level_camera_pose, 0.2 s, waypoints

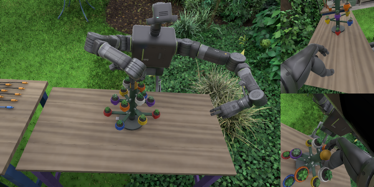R 14 668 663, -1 100 0, 17 0 99, 42, tips 15 18 124, 24 75 125, 6 75 125, -10 41 65, -21 39 60. L 516 817 626, -17 91 37, 90 0 43, 60, tips 15 -9 124, 24 -84 125, 6 -84 125, -10 -40 66, -21 -39 59. Base. Camera 998, 5 74 67, 100 -7 0
R504667416499600500517500599042t500500500i500500500m500500500r500500500l500500500 L629704406483591537590500543060t500500500i500500500m500500500r500500500l500500500 B500500500

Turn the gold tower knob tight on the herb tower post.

R503667416499600500532500595035t500502500i500495500m500495500l500500499 L629704406482591537590500543059m500501500
